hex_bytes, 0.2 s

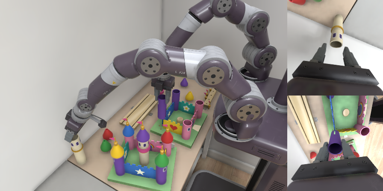R 69 576 755, -1 100 1, 88 1 -47, 42. L -310 598 569, -47 87 14, -29 0 -96, 55. Base. Camera 784, -2 59 81, 100 3 0

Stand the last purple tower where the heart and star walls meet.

8007FE8698008008009438008008008008008006A3800800800
